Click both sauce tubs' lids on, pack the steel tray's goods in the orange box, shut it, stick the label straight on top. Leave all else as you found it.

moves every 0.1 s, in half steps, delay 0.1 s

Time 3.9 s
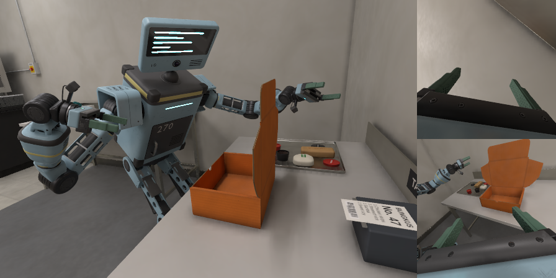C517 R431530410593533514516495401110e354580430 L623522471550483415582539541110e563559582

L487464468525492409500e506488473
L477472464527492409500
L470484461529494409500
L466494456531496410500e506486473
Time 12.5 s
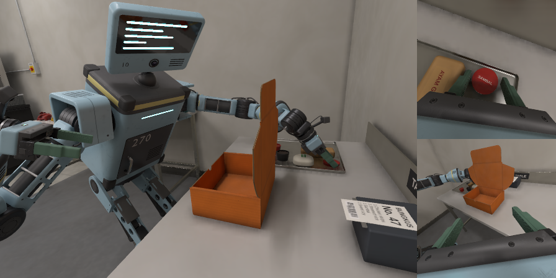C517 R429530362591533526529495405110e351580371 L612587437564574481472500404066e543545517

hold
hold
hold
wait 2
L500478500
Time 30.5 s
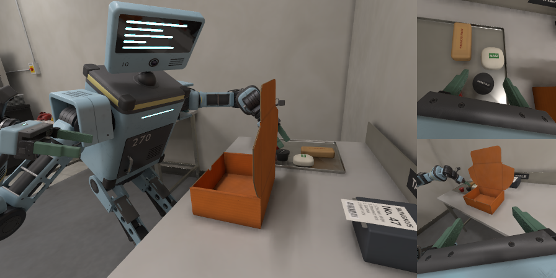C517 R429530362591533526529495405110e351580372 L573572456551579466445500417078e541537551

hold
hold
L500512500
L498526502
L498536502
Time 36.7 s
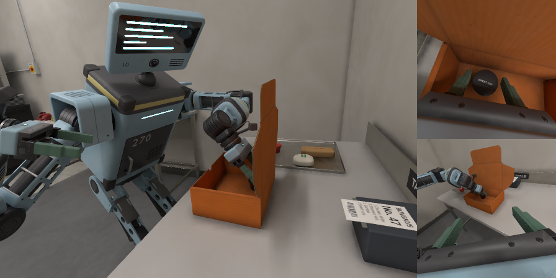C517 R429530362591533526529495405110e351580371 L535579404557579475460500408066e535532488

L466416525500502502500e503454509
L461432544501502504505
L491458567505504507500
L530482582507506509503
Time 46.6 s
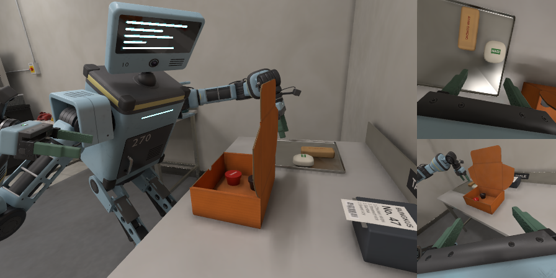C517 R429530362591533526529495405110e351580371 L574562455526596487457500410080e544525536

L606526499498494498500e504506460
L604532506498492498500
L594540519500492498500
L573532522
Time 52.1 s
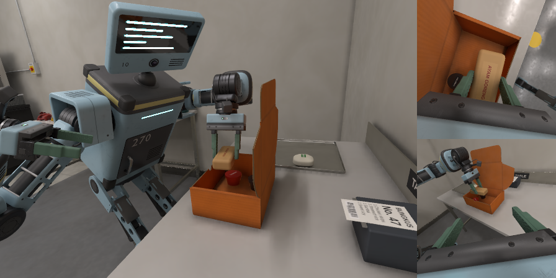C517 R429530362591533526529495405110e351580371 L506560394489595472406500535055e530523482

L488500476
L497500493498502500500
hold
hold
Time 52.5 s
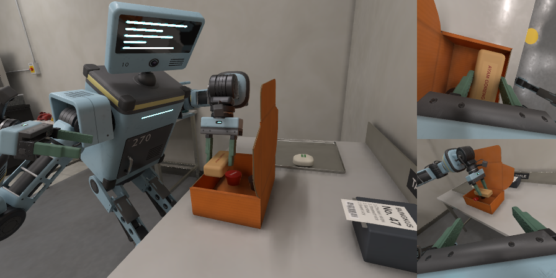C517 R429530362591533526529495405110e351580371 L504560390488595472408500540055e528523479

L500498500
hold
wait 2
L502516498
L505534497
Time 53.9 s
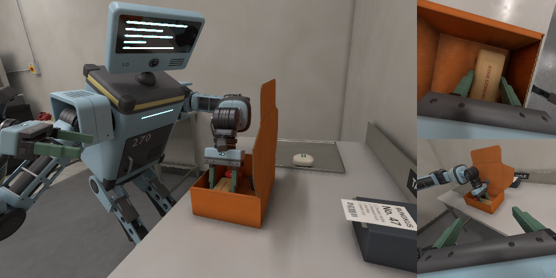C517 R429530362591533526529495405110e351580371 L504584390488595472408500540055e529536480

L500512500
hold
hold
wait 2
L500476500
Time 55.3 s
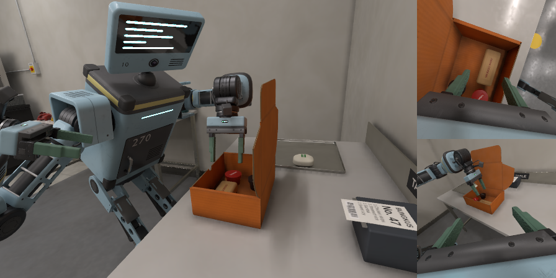C517 R429530362591533526530495405110e351580372 L510561397492594467404502529072e534525488

L562498585492462497505e537500601
L560498584492462497500
L560496582490464496505
L562500585490464496500
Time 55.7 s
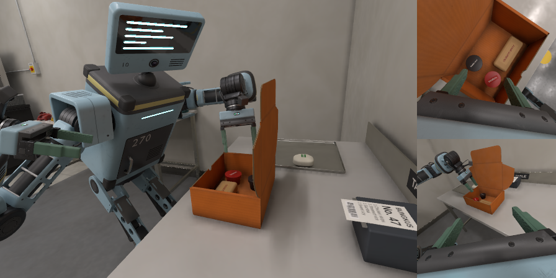C517 R429530362591533526529495405110e351580371 L523560415505592460400506501082e543524509

L562498585490464496504
L562498585492464497500
L562498585492464497505e496498590
L562500579492462497500
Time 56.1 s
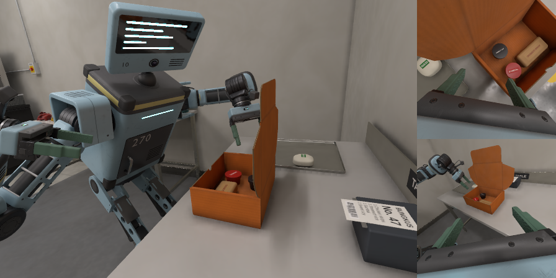C517 R429530362591533526530495405110e351580371 L537560433519588457404508474091e545526530

L566502571490462496500
L568508555490464496500
L573512540492464497504
L578518518492464497500
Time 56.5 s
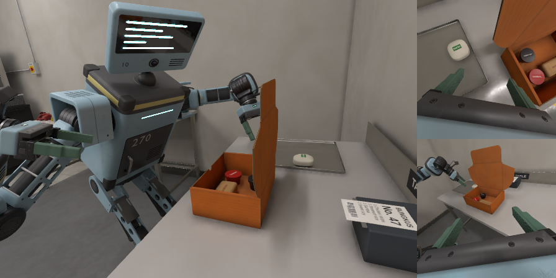C517 R429530362591533526529495405110e351580371 L553560449534584458416507445100e543528548

L581524501491464494500
L584530483491464494500e506514473
L588532471490464496500e509512457
L589532465490464496500
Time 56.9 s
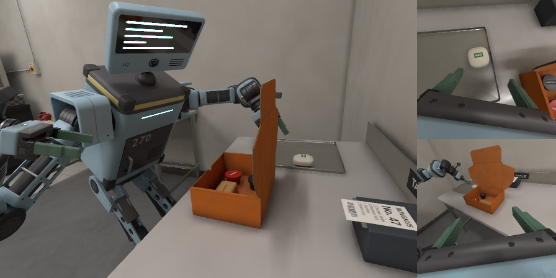C517 R429530362591533526529495405110e351580371 L570566448547580464434504425100e544531544

L585532465491464494500
L567526472493472495500
L546518479494482497500
L522508489496490499500
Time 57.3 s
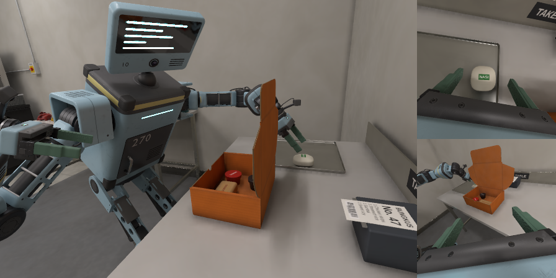C517 R429530362591533526529495405110e351580371 L585572442556577470452501412100e545535535

L507504497
L500500498
hold
hold
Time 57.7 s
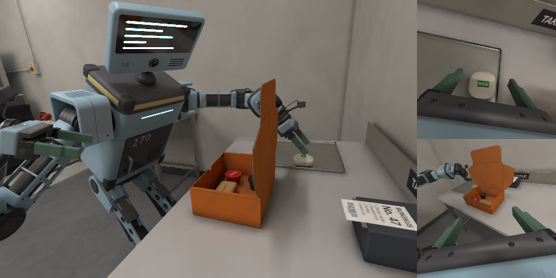C517 R429530362591533526529495405110e351580371 L588573441557577472456500410100e545536533

hold
L500514500
L500530500
L500542500
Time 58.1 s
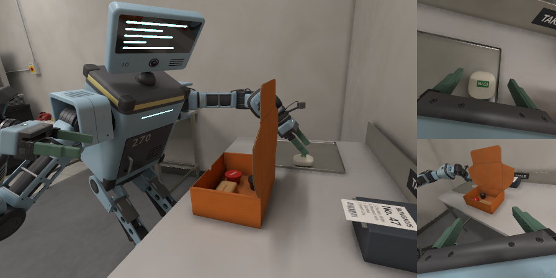C517 R429530362591533526529495405110e351580371 L588575441557577471456500410100e545536533

L500544500
L500540500
L500532500e500506500
L498520500
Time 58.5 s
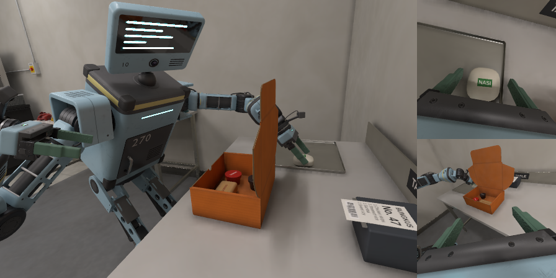C517 R429530362591533526529495405110e351580371 L588583441557577472456500410100e544540533

hold
hold
L500500502502500500471
hold
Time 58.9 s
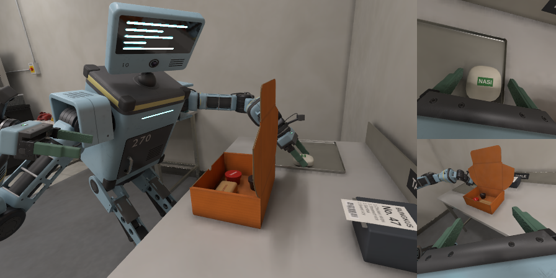C517 R429530362591533526529495405110e351580371 L588585441557577472456500410097e544540533

hold
hold
hold
hold
L495480505
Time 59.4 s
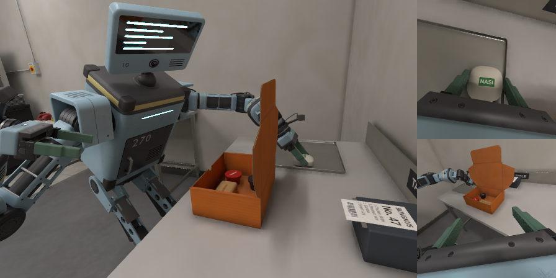C517 R429530362591533526529495405110e351580371 L588585441557577472456500410074e544540532

L488458514
L472434524
L455426529498502500500
L434432532500504500500
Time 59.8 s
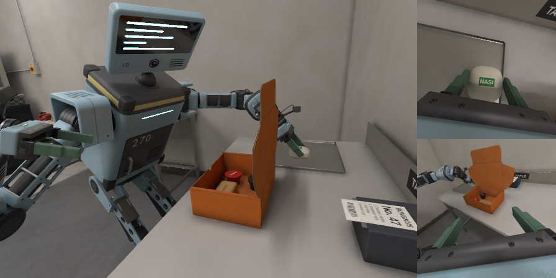C517 R429530362591533526529495405110e351580371 L584575445557577472456500410074e544537536

L420442534500506500500
L410452528500508500500e495472534
L408454520500508500500
L406462495500508500500
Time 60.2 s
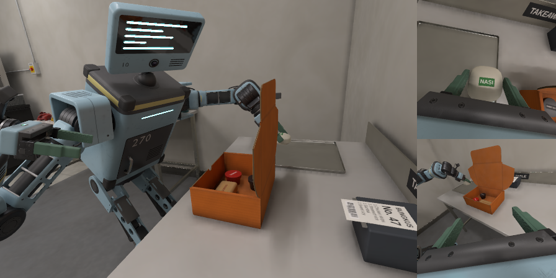C517 R429530362591533526529495405110e351580371 L567563451556576469451500413074e543532544

L408470469500508500500
L416480440502508500500
L428488420502508502500e509484406
L439498409500508502500
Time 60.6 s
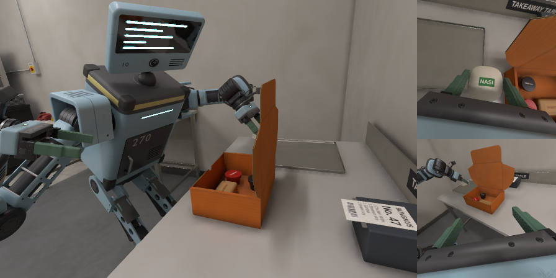C517 R429530362591533526529495405110e351580371 L548558443554577466446501416074e545528536

L448500407500508500500
L448502405500508500500
L448502405500508500500
L448502405498508500500e477494405
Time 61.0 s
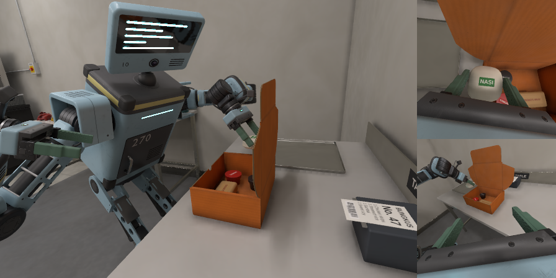C517 R429530362591533526529495405110e351580371 L536558423552577463441500419074e544527514

L450502405498508500500e472492410
L450500407500508500500
L448500407500508500500
L450502407500508500500
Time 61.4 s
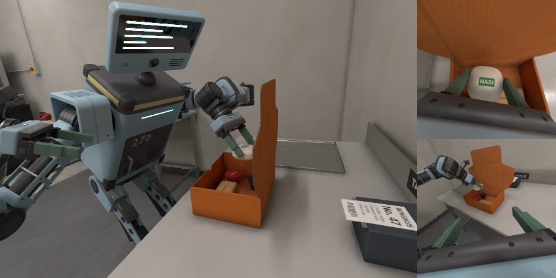C517 R429530362591533526529495405110e351580371 L526558403550577460437500422074e537526494

L453502412498506500500
L463500429498504500500
L473500453498504500500
L487498478
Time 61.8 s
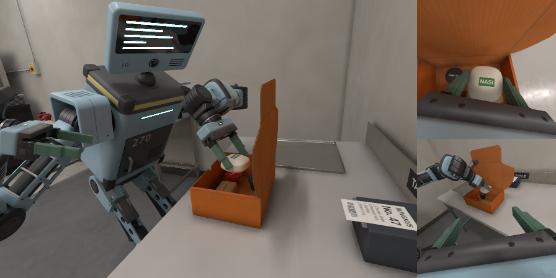C517 R429530362591533526529495405110e351580371 L516559386548577458434500425074e527526477

L497500493
hold
hold
hold
L517506493
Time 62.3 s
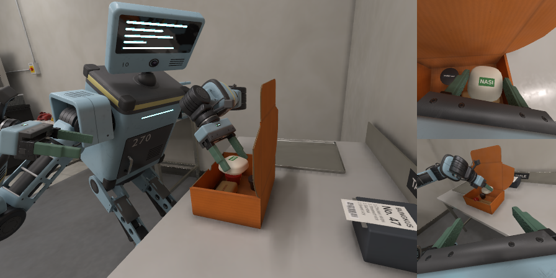C517 R429530362591533526529495405110e351580371 L515559384548577457433500425074e526526475

L535518485
L543540485500502500500
L539560486
L526576492
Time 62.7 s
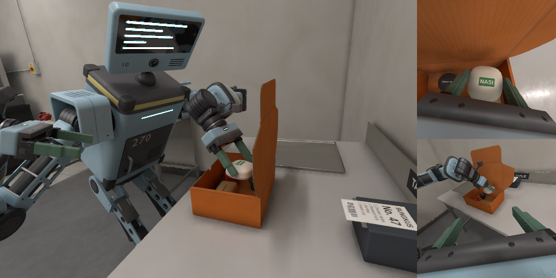C517 R429530362591533526529495405110e351580371 L521563381548577457433500426074e526529475

L509580497
L500570500e498530500
L498554500
L498538500
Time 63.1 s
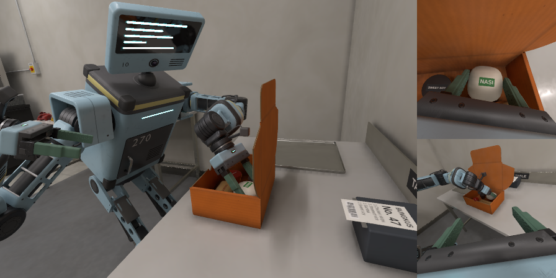C517 R429530362591533526529495405110e351580371 L524579380547577457433500426074e526537476

L500528502502500500511
L500512500
L500502500
hold
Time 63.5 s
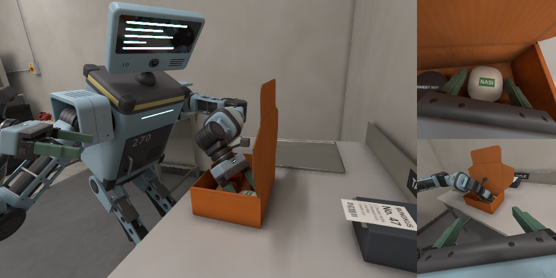C517 R429530362591533526529495405110e351580371 L524585380547577457433500426085e526540476

hold
hold
L500482500
L500460500
L500434500
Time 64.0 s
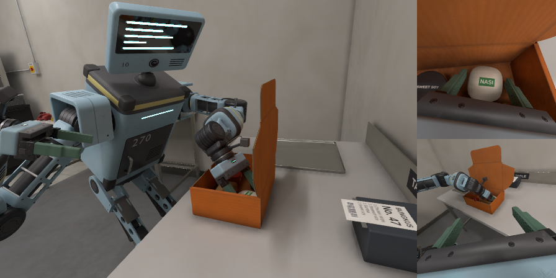C517 R429530362591533526529495405110e351580371 L524584380547577457433500426085e526539476

L493420503
L474418510
L456430519
L459448518
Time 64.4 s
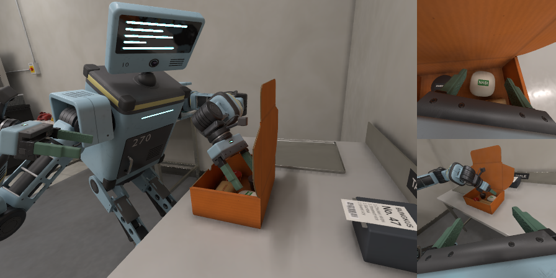C517 R429530362591533526529495405110e351580371 L522568381547577457433500426085e526531476

L470466513
L485484506
hold
L500500500
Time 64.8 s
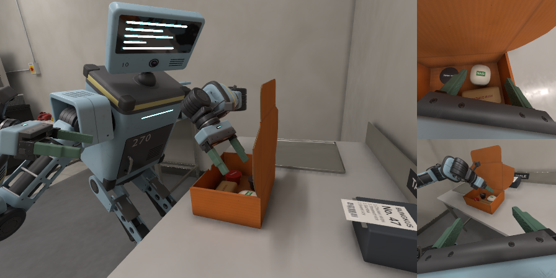C517 R429530362591533526529495405110e351580371 L515560384548577457433500426085e526527475

hold
hold
B499497502
B497492505
B495485508
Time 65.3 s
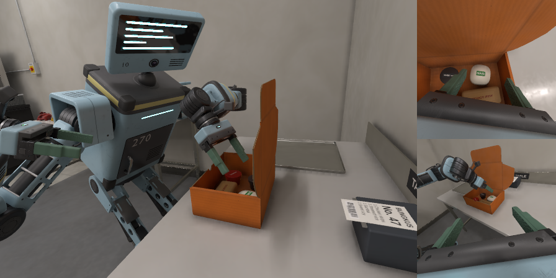C517 R430530362590533526530495405110e351580371 L515560384547577457433500426085e526527475

B493479510
B492474513
B490470516
B489466518
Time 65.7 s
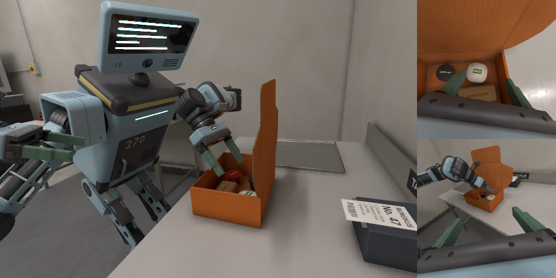C517 R426530357590533529532495406110e347580364 L511560382549577459435500424085e519527473

B489465518
B489464518
B489465518
B490466518
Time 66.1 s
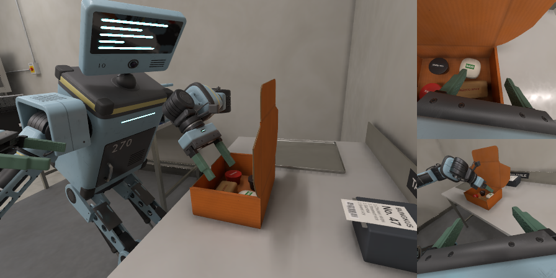C517 R421530348588533534537495407110e342580351 L505560378551577461439500421085e508527469

B490469517
B491472515
B493477512
B495483509
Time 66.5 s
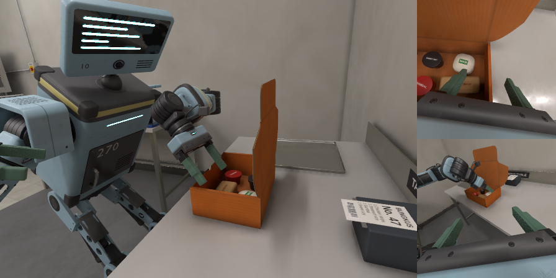C517 R417530340586533538542495409110e338580338 L499560373553577464443500418085e498527465

B496489506
B498495503
hold
hold
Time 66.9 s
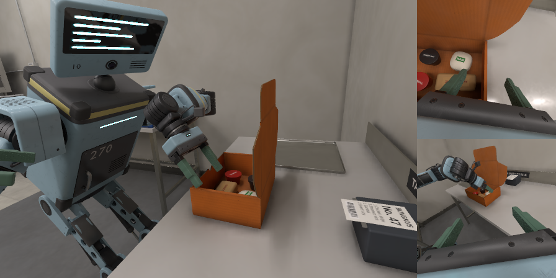C517 R415530336585533540544495410110e336580333 L497560371554577465445500416085e494527463

hold
hold
R516500501500498502497 L508494515500506500497
R536500502497496504490 L519488533498512500500
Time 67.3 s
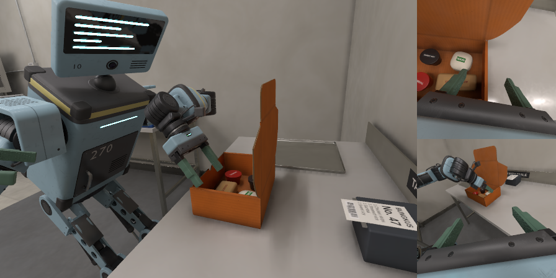C517 R416530337585533540544495410110e337580334 L497560372554577465445500416085e494527463

R561498501495492505500 L534480556496520499495
R577498500495490507493 L539474571496528499488
R587500502494488509500 L546470580496530499500
R591498502494488509493 L546468582496532499494
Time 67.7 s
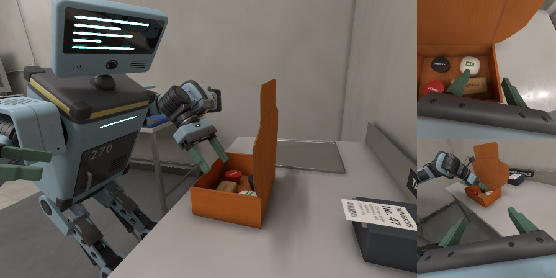C517 R428530337582538544549495413093e339572326 L503556383549576456434499425070e501527479

R593498501494488509500 L546468582496532497500
R589498502494488509492 L544470582496530497494
R573500501495492507500e505362466 L536476566498524500500e502498591
R553500498497494504500e497356483 L528480551498518500500e497496570
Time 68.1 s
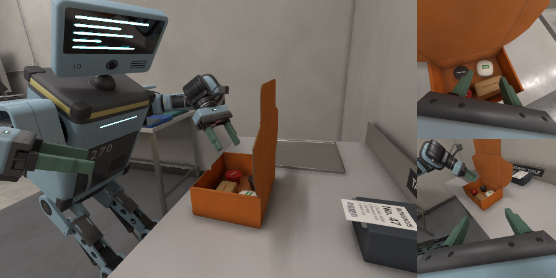C517 R449530337573547550558495419078e343541313 L514549402537573443417498444058e505528509

R543500495497496504500 L522484540498516500500
R544500493497496504493 L522484542498516500494
R558498495497496506500e549358512 L530482553498520500500
R572498495495494507493e579374514 L536476566498524500494
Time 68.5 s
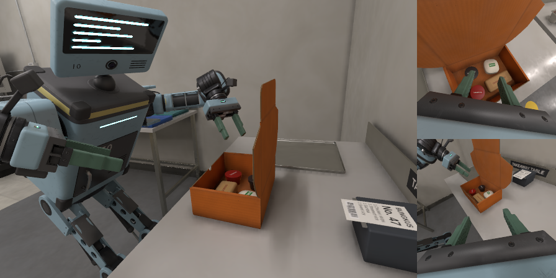C517 R458529337570549551561495421071e343515313 L518546410531573438411498454052e504528518

R583498497493490507500e601400514 L543472576496528499500
R587498498494488509493e612436512 L546470580496530497495
R589498498494488509500e616458512 L553470577496532497500
R591498498494490509492e617468518 L562468571496534497500
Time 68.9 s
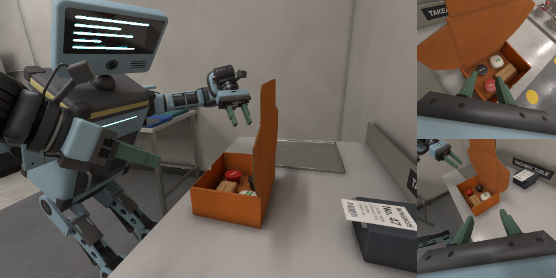C517 R475529336563556554567496426057e364494316 L527540426518571432404498472041e501529533

R591498498494490509500 L572468558496534497500
R592500496494490509494 L582470545496534497500
R585500497495490507500 L582474529498532498500
R577498498493490507500e601520528 L578476518498528498500
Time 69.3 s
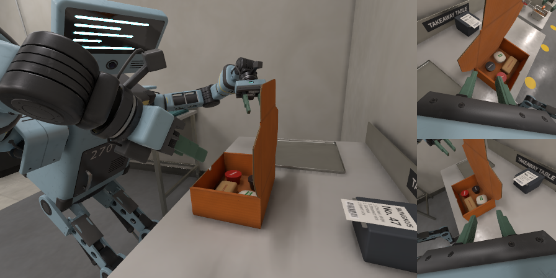C517 R495528337554562557574499432043e390489320 L542533439502569427400499496041e500529535

R565496496495492505497e587532524 L569480513498524498500
R551498496497494504500e570534519 L555486511498518498500
R537498498497496504500e551536512 L540490506498512500500
R520498499e528526504 L520494503
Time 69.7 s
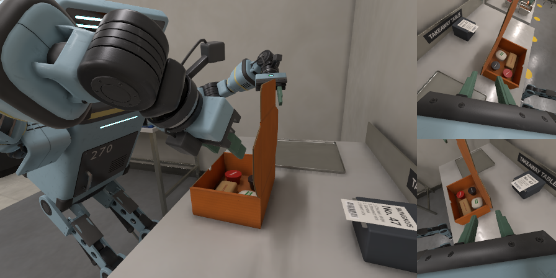C517 R510528336546566559579500438040e412497326 L558528442488567427401500516041e504523517

L506498501500502498500
hold
hold
hold
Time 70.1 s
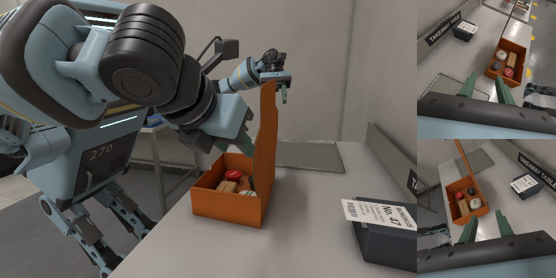C517 R512528336546567559579500438040e413498326 L559528442486567427402500518041e504522516

L502502500
hold
R502500502500500500497 L498502498500500500496
R507506509500498500500e509516497 L498510489
R514512516500494500500e515536496 L497516483500502500500
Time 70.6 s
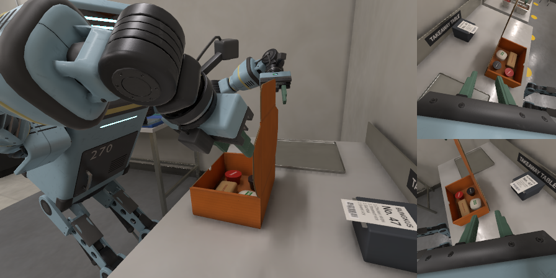C517 R512528337546567559579500438037e413498326 L559528442487567427402500518037e504522516

R519516519498492500500e525554496 L495520479500504500500
R518512517498494500494e521564495 L495520479500504500494
R511510510e517566495 L493524479500504500500
Re511546496 L492526474
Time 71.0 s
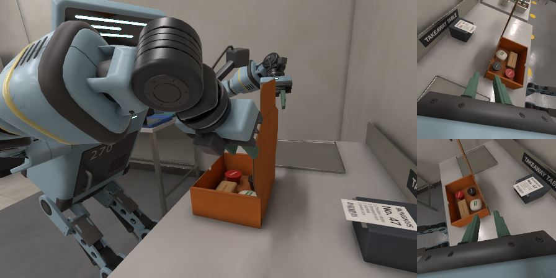C517 R515531340543567560581500442031e418512325 L558533437485567427402500521031e505525514

L492526472500504500500
R502496500500500498500 L492522472
L495520483
L499506494
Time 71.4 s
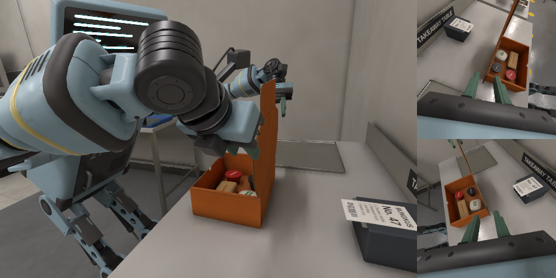C517 R515531340543567560581500442031e419514325 L557538432483567428403500523031e505527512

hold
hold
R490486488
R475474476500502500500 L500500500
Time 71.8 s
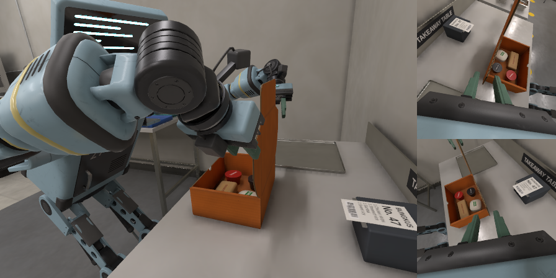C517 R515530339543567560581500442031e418514325 L557538432483567428403500523031e505527512

R448472471502508500500
R421478475502514498503
R404482479502516498500
R399488484502518498504
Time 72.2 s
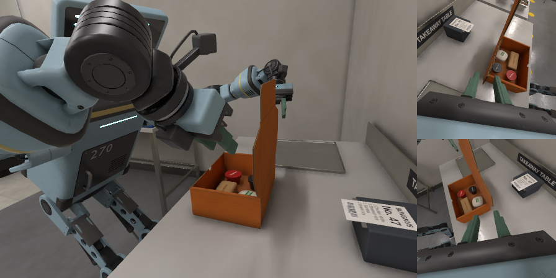C517 R503526334548566557577500436034e406512318 L557538432483567428403500523031e505527512

R399490486502518498500
R399492486502518500500e385516474
R399490486502518500500e391520483
R399490486502520500504e390524491
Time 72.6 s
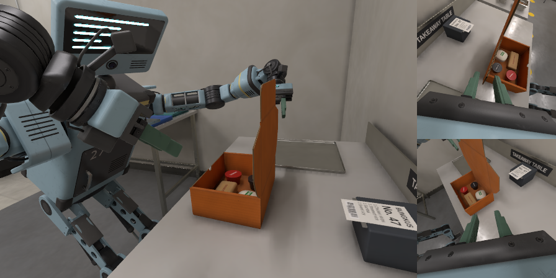C517 R481524331556565550567500426036e380514309 L557538432483567428403500523031e505527512

R401490486502518498500
R407492487502516498500
R429494489500514500500
R453496492500510500500
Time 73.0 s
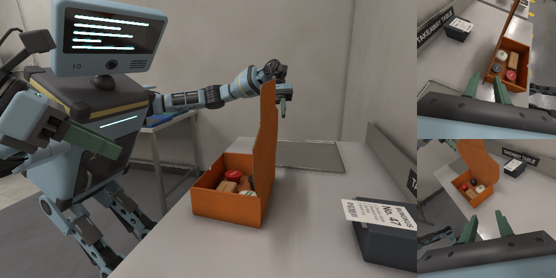C517 R460522328564564543556500417040e357520309 L556538432483567428403500523031e505527512

R476498496
R492498499
hold
hold
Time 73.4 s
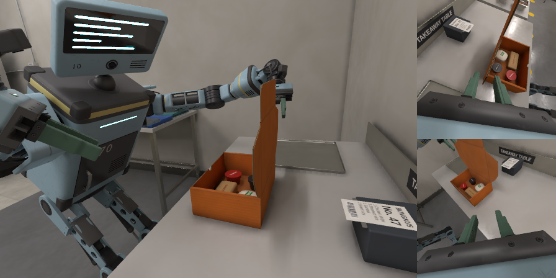C517 R456521327565564541553500415040e351522310 L557538432483567428403500523031e505527512

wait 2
R500500498
R499498496
R499496496500502500500
R497494493500504500500
